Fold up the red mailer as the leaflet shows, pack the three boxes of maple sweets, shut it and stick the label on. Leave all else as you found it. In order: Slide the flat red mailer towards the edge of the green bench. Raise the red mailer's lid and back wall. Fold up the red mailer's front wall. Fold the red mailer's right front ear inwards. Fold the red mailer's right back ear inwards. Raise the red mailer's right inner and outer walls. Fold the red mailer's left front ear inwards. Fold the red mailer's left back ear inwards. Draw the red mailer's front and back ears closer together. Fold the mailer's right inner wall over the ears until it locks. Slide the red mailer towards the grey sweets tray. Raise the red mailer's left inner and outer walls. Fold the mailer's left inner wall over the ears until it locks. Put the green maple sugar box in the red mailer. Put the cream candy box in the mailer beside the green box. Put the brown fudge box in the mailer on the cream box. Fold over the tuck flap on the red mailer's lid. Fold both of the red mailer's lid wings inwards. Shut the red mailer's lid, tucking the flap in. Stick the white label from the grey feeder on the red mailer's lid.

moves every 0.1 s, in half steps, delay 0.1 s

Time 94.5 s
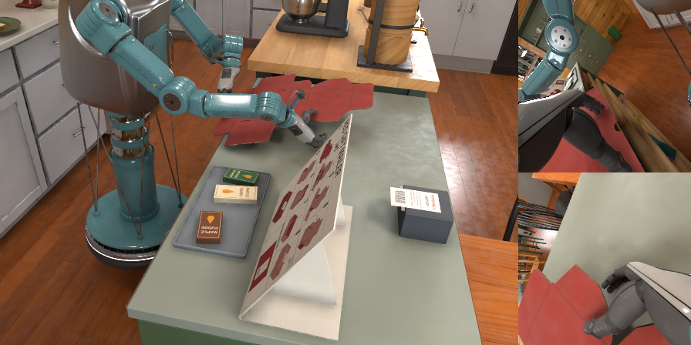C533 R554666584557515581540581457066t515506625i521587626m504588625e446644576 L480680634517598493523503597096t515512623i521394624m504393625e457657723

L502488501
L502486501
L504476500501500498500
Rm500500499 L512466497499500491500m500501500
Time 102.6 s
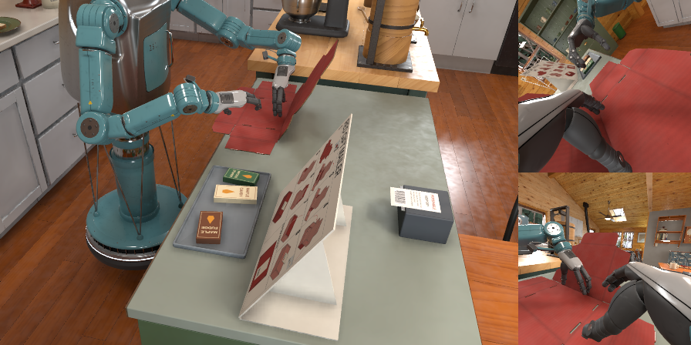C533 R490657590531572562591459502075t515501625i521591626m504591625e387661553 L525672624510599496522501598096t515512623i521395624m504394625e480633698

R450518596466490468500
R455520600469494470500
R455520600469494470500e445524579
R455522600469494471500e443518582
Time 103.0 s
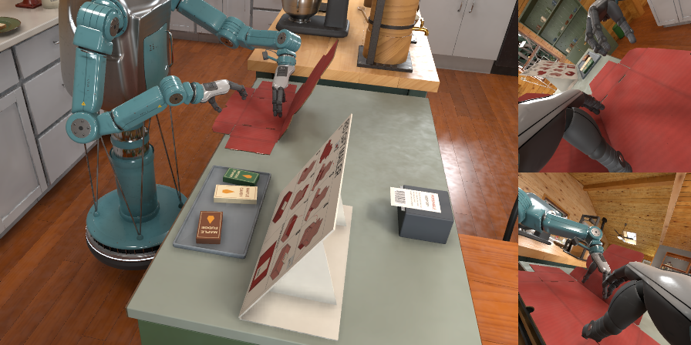C533 R482661608544576547581443517075t515501625i521591626m504591625e379665561 L525672624510599496522501598096t515512623i521394624m504394625e480633698

R457520597471496472500e446510577
R462518584473496476500e450502566
R471514564480496481500e462498549
R485508535489498489500
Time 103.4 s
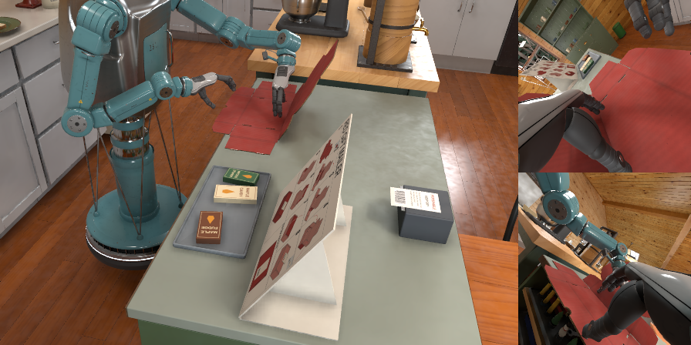C533 R474665626558575533568434532075t515501625i521591626m504591625e367667578 L525672624510599496522501598096t515512623i521394624m504394625e480633698

R495504511
hold
hold
hold
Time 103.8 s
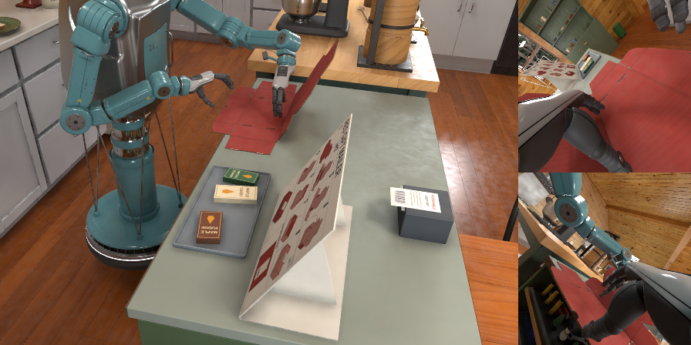C533 R473665629560574531566433534075t515501625i521591626m504591625e365667582 L525672624510599496522501598096t515512623i521394624m504394625e480633698

hold
hold
R502500501
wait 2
R504522521502500496500i500501500m500499500 L499514502
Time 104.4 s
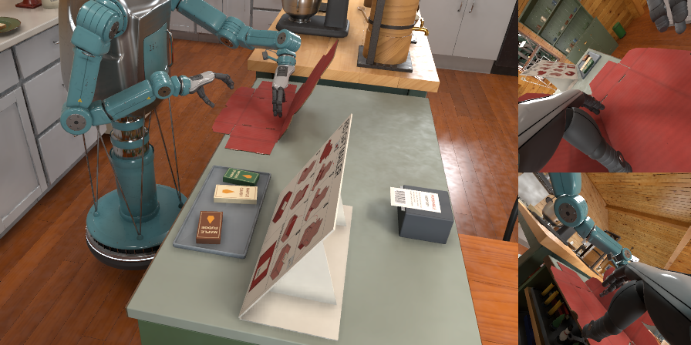C533 R473665629560574531566433534075t515501625i521591626m504591625e365667582 L525672624510599496522501598096t515512623i521394624m504394625e480633698

R511546541503500493500t500505500i500495500m500493500 L499528502
R515560546505500493500t500511500i500490500m500489500 L499532502
R520558535i500490500m500495500 L500526500
R532538516501500498500t500503500i500497500m500495500 L498524499
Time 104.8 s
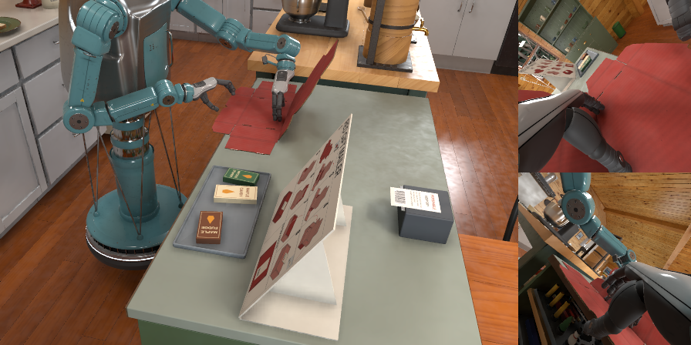C533 R476675636562571532563430532061t515508625i521585626m504584625e365667585 L525677624510599496522501598096t515512623i521394624m504394625e479634698

R546508500t500503500i500497500 L497526501
R539474495499498502500t500501500m500499500 L499528502
R526448496497498507500t501514498i500490498m500496499 Lm500498501
R525436498492500514500t500502500i500499500m500499500e549512527 Lt501497501
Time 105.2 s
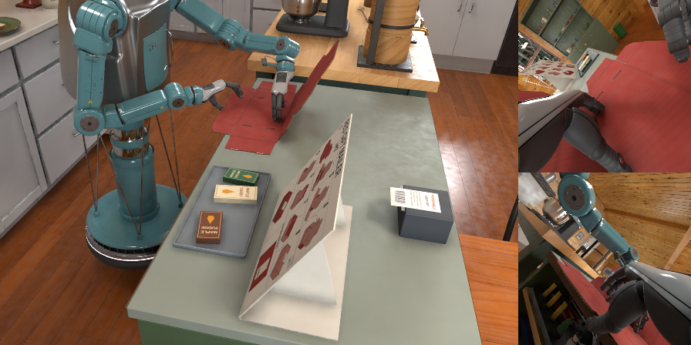C533 R483674637562572533563430533055t516511625i521580626m504581625e373669585 L525677624511599495522503598096t515515622i521395624m504395624e478635698

R536434498489500521500t499514498i500493499m500495499e584512518
R551446493487500525500t496500500i500504500m500501500e617508496 Lt501496502i500499500m500497501
R564458488485500524500i500503500e635496473 Lt502495502m500496501
R573470486486500522500t493500500m500502501e641482460
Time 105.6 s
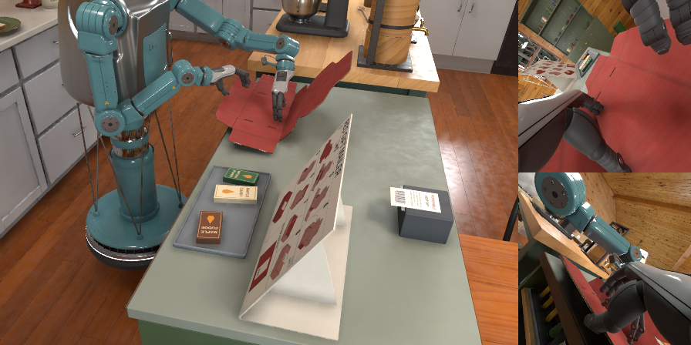C533 R491662637548584526574446539053t520510624i521578625m504579625e395671587 L526676624512599495521503598096t514514622i519393624m502394625e479635698

R577482483487500521500t492504500e636470451 Lt503495502m502497501
R574500484489500521500t491507500e618460448 Li503501500m503498500
R572514485489500521500t491509500e599454451
R563522485490500518500t490509499e578456459 Lt504495502i502500500m504498500
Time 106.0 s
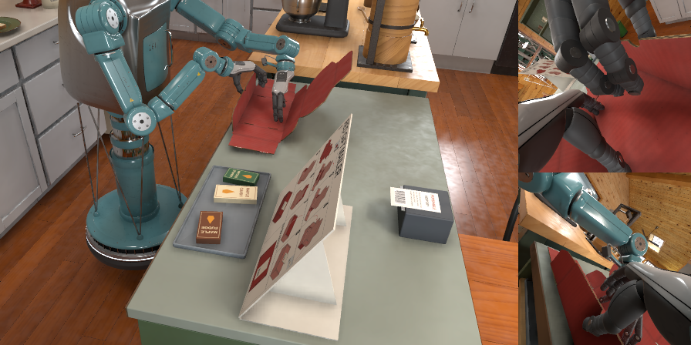C533 R503661635536591519581460542056t519509625i521580625m504580625e415666580 L526677624512599495521503598096t514513623i521395624m502393625e478635698

R551524487492500514500t491509499e559464469
R530518491494500508500t493509499e534478482 Lm505498500
R517510492t495508499 Li501497499
R510508491t497507499m499503500 Lm504499501
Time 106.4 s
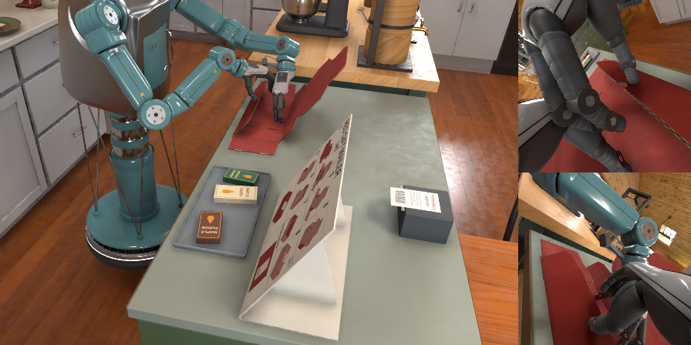C533 R510664634528595515584469544050t512513624i521580625m505578625e427659574 L526677624511599495521503598096t515513623i522396625m503392625e478635698

Rt498506499m499504500
Rt499505499m498504500 Li500498499m503501501
Rt500504500m498505501
Rt501503500 Lm502502501
Rt501502500m497505501 L494526504504500502500i499497499m502503501
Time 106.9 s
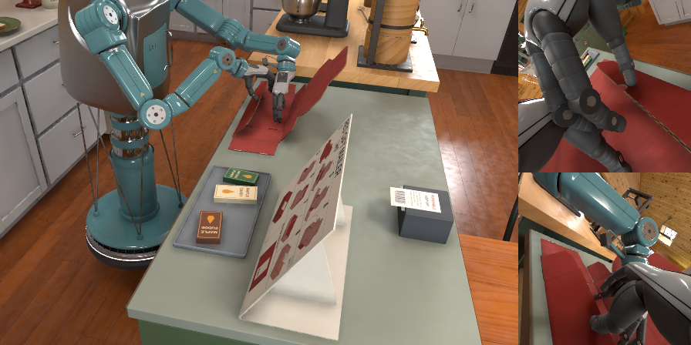C533 R510664633528595515584469544047t511516624i521580625m505578625e427659574 L526677624511599495522503598096t515513623i522395625m505391625e479634697

Rt502501500 Lm501503502
Rt503501500m497505500 Lt504494502m501504502
Rt503500500
Rm497506501 Li500501501m500505502
